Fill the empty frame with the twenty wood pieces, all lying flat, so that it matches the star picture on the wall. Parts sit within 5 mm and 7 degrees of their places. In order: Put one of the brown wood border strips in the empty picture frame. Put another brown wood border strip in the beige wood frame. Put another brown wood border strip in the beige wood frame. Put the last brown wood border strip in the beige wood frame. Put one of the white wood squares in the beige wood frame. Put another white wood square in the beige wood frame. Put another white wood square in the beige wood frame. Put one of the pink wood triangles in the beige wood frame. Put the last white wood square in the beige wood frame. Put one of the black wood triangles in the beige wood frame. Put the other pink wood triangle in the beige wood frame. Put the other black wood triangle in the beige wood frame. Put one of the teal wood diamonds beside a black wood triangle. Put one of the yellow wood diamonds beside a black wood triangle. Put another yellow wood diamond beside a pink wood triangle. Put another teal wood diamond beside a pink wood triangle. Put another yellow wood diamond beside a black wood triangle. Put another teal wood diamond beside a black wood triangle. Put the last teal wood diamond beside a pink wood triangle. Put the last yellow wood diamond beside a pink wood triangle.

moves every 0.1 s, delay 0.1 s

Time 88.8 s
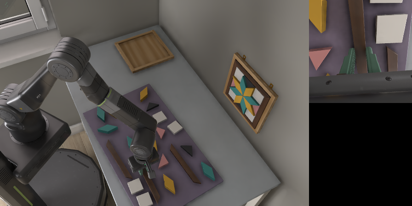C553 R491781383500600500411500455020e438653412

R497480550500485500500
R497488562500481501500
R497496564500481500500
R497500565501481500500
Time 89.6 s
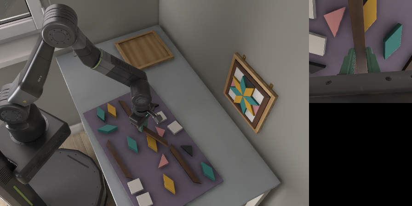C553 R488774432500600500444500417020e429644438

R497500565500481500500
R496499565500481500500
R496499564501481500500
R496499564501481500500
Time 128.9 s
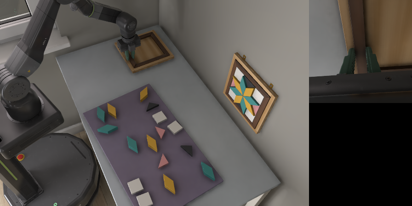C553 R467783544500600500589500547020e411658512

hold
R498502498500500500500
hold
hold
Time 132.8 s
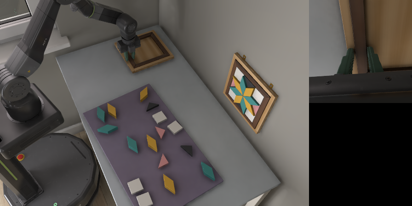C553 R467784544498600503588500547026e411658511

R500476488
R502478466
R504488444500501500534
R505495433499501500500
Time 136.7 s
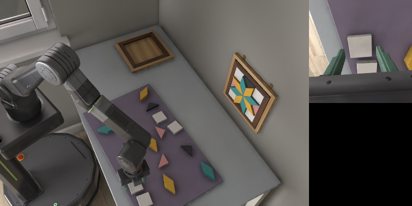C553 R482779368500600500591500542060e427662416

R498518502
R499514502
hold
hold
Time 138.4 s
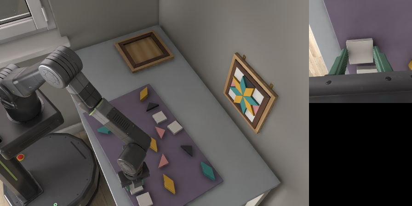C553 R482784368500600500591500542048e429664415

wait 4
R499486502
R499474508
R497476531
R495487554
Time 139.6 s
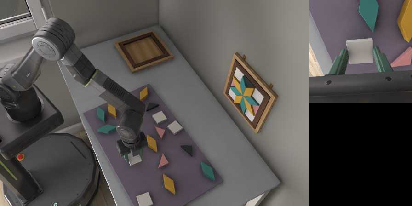C553 R479775399500600499591500542048e423652432

R493500567
R494500566
R494499566501499500500
R494499566
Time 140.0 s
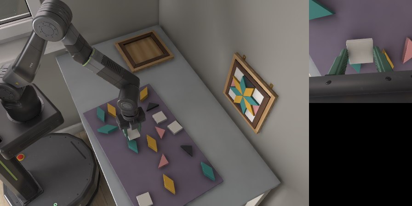C553 R477775428500600499591500543048e421646448

R493499566
R494499567
R494500567501499500500
R494499566
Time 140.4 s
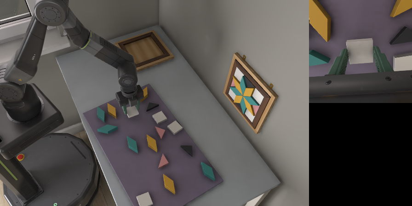C553 R474775457500600499590500543048e417644463

R493499566
R493499567
R494499567
R494499566501499500500
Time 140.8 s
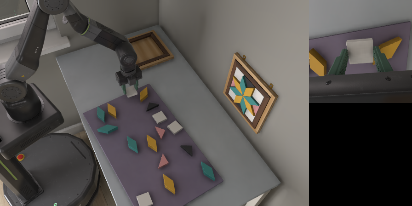C553 R471775486500600500590500544048e414644478

R494499566
R494499567
R494499567
R494500566500499500500
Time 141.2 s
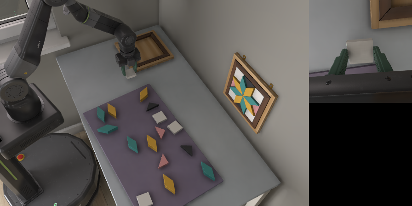C553 R468775515500600500589500545048e410646493

R494500566
R494499566
R495499566501499500500
R495499564
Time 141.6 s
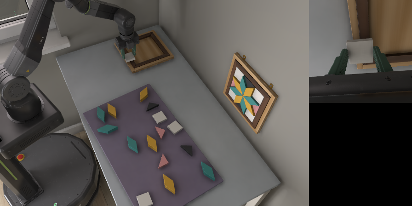C553 R466775544500600499589500546048e407652507

R495500557
R495500548
R497503532
R498506518
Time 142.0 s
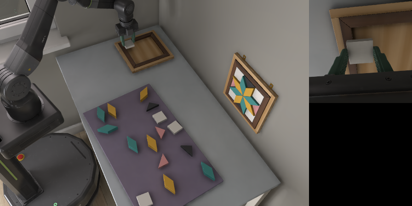C553 R464775567500600500589500546048e405661520

R499504506
hold
R500499499
hold
hold
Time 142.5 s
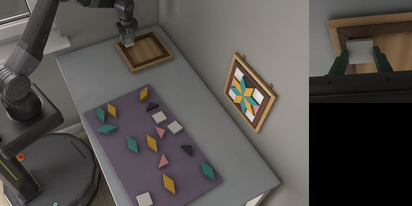C553 R463777570500600500589500546048e405663522

hold
R500499498
hold
R500499498
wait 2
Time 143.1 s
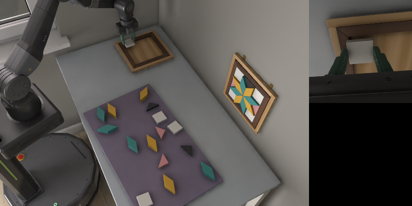C553 R464777570500600500589500546048e405663522

hold
R501504499
R502508499500499500500
R502510499
R500508499
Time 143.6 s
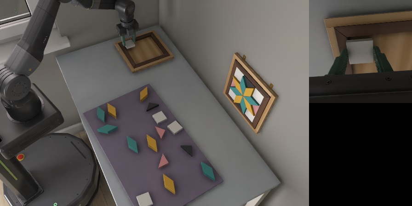C553 R464780569500600500588500547048e406664523

R497507500
R495506501
R497504500
hold
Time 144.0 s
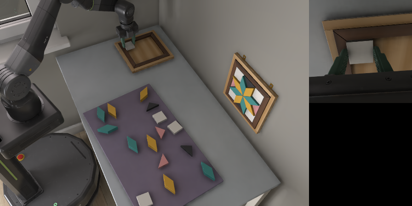C553 R463783570501600500588500547048e407666524

R499500499
hold
R498499499500500500510
R498499499500500500506
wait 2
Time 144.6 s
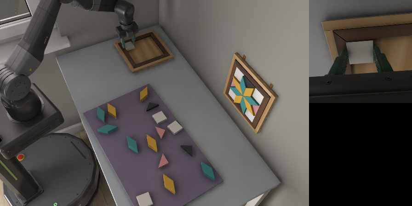C553 R463783570501600500588499547048e407666524

hold
hold
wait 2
R501488495
R501477487
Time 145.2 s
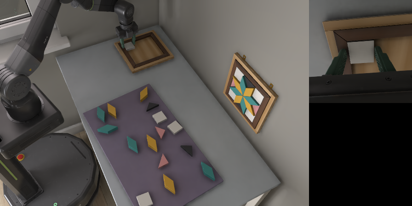C553 R463783570500600500588500547054e407666524

R504479466
R507490445500501500506
R508497434
R507498433
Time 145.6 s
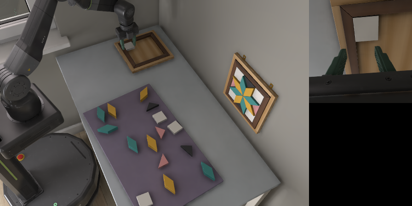C553 R465776560500600500588500547054e406658515

R507499433500501500500
R508499433
R508499434
R507499434499501500500
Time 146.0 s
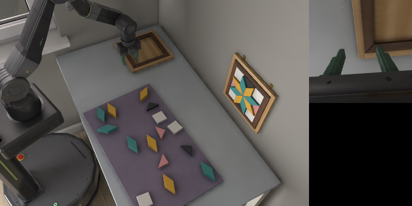C553 R469776527500600501589499545060e410650501

R507500434
R507500433499501500500
R508499434500501500500
R507499434
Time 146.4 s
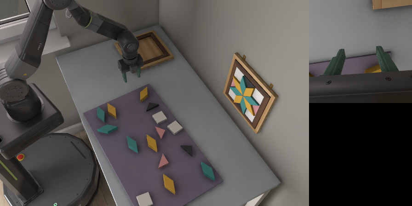C553 R473776498500600500590500544060e414646486

R507499434499501500500
R507499434
R508499434499501500500
R508499434
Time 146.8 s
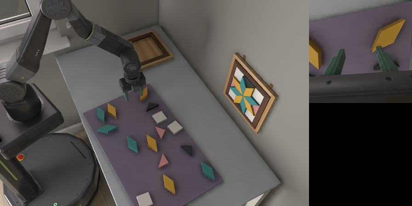C553 R476776470500600501590500543060e418645471

R507500434499501500500
R507500434
R508499434500501499500
R507499434
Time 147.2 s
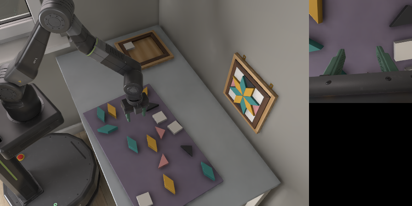C553 R480776441499600500591500542060e422647456

R507499434499501500500
R507499434
R507499434499501500500
R507500435
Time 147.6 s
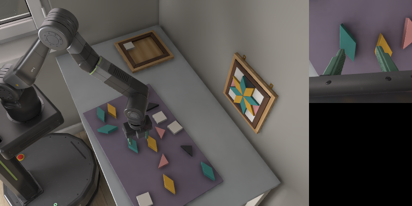C553 R484776412500600501591500541060e425651440

R508500435499501500500
R508499435
R507499434500501499500
R507500436500502499500
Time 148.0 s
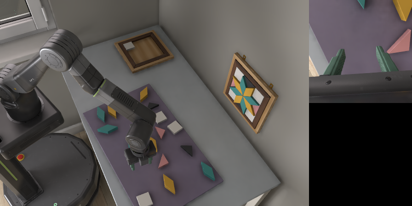C553 R488776383499600500592500540060e429659425

R506501443
R505503453
R503506469
R501508484
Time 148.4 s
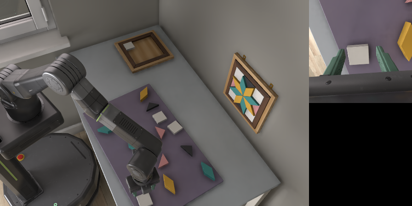C553 R491777358500600501592500538060e431670411

R500505495
hold
R500500501
hold
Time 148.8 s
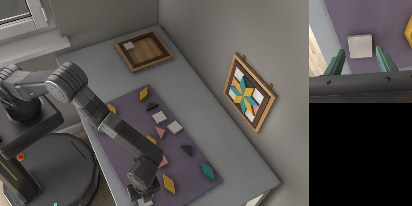C553 R492779354500600500592500538060e432674408

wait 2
R499499502
hold
R499499502
hold
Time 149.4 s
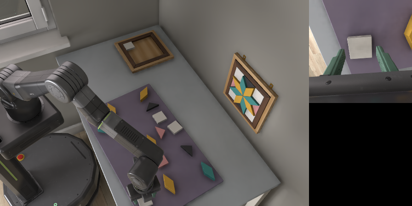C553 R492779354500600500592500538060e432674408

hold
hold
R499508500
R499515500500500500460
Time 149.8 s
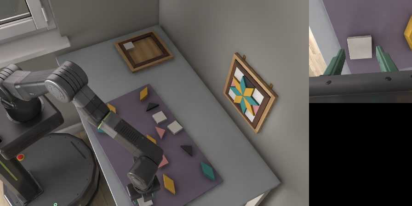C553 R492780354500600500592500538060e432674408

R499512500500500500460
R499503501500500500460
R499499501499500500460
R499499501499500500490
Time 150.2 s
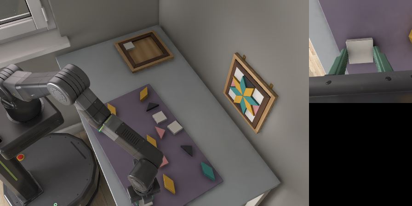C553 R491784354500600500592500538049e433676407

R499499500500500500490
R499499500500500500490
hold
R500499501
hold
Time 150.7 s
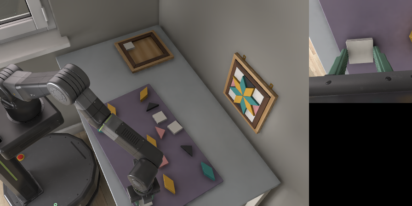C553 R491784354500600500592500538048e433676408

hold
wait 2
R499486503
R499474509
R497476531
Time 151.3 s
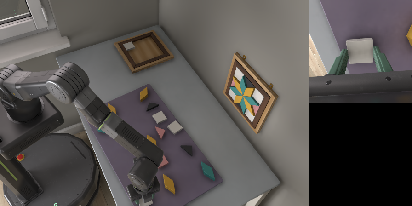C553 R492780355500600500592500538048e433675408

R495487554
R495494566500499500500
R495497568
R495499567501499500500
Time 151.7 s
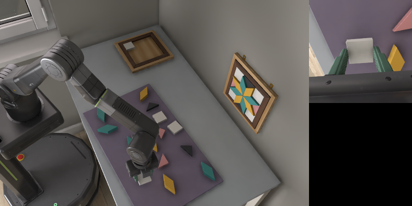C553 R490775378500600499592500539048e430662420

R495500567
R495500567501499500500
R495499568500498500500
R495499567
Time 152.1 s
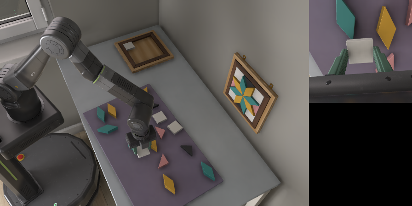C553 R488775407500600500592500540048e427654436

R494499567
R494499567501499500500
R495499567
R495499567
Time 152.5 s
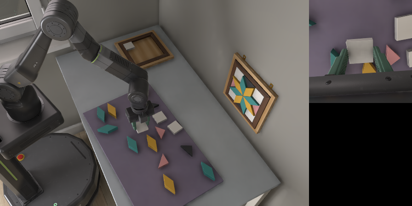C553 R485775436500600500591500542048e424649452

R495499567501499500500
R495499567
R495499567500499500500
R494499567
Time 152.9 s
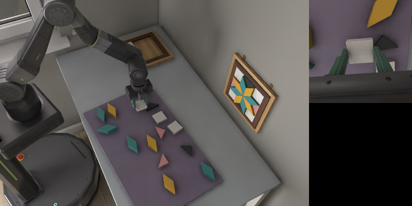C553 R483775465500600500590500543048e422647467

R494499566501499500500
R495499566501498500500
R495499567
R495499567
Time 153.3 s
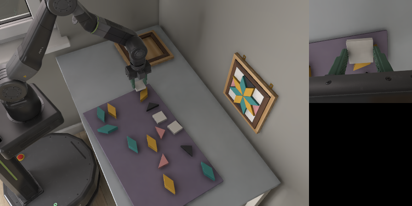C553 R481775495500600499590500545048e419649483

R495499566501499500500
R495499566
R495499565501499500500
R495499559500499500500
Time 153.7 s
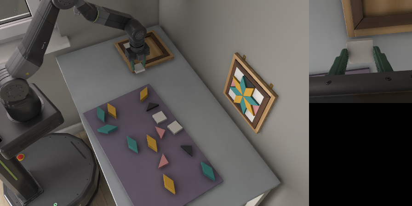C553 R479775524500600500589500545048e416653497

R496501548
R497503532501499500500
R498505518
R499504507
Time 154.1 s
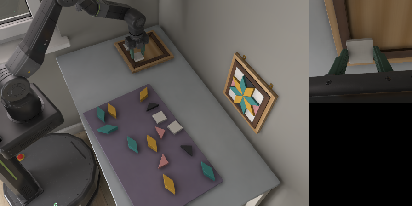C553 R477776542500600500588500547048e414658508

hold
hold
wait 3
R500499499
R500499498
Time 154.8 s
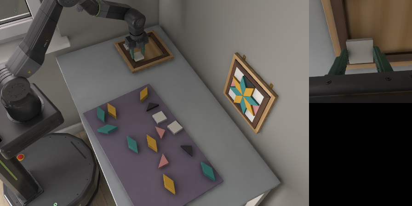C553 R477777543500600500588500547048e414659509

hold
hold
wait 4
R499504501
R500509503
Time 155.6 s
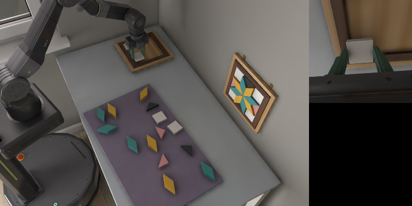C553 R478777543500600500588500547048e414659509

R500511502
R500509500
R499507497
R498505496
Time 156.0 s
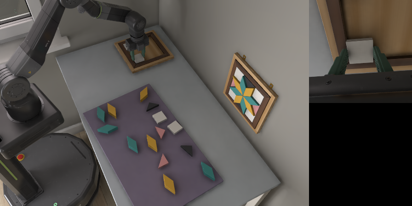C553 R478781543500600500588500547048e416662511

R498503496
hold
hold
hold
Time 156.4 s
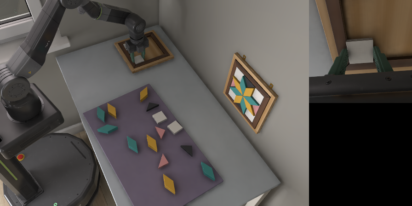C553 R478783542500600501588500547048e416662510

R499499499500500500510
R499499499500500500506
hold
hold
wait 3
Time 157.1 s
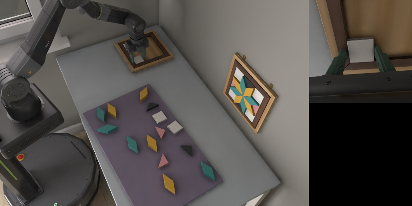C553 R478783542500600500588500547054e416662510

hold
R500488497
R502477490
R508480469500499500500
R514490449500499500506
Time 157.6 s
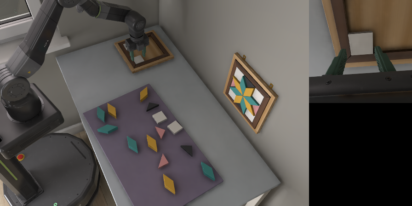C553 R478777539500600500588500547054e415659508

R517497440500499500500
R518498439
R518499439499499500500
R517499439
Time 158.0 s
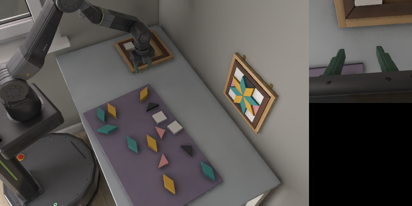C553 R486776513500600501588500548060e420655496

R517499440500499500500
R517499440500498500500
R518499439
R517499439499499499500
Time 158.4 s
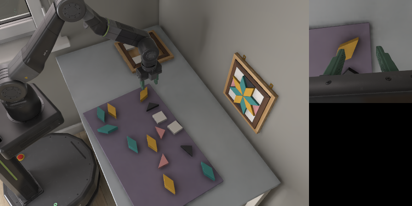C553 R495776487499600501586500550060e426655482

R517500440
R517500442
R515501448500499500500
R512502457
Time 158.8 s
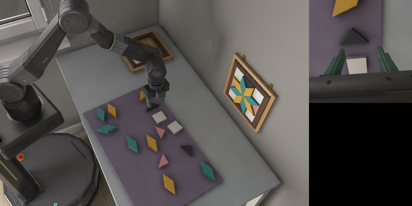C553 R503776461500600500586500551060e431657469

R507506471
R503508485
R501505495
hold
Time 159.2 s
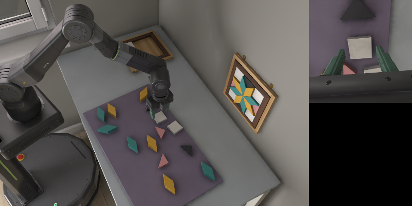C553 R506779451500600501586500552060e435660462

hold
R498499500
R498500500
R499508500
R499515499
R499512499
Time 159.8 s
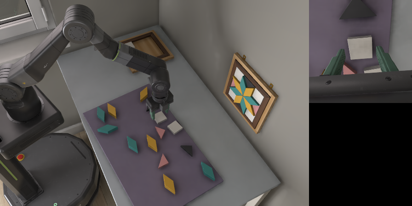C553 R506781451500600500586500552060e436661462

R498503500
hold
R499499501500500500460
R499499500500500500460
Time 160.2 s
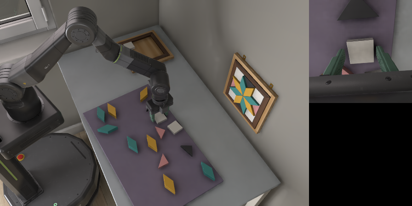C553 R506784450500600500586500552060e438663462

R499499500500500500460
hold
hold
R499499500500500500490
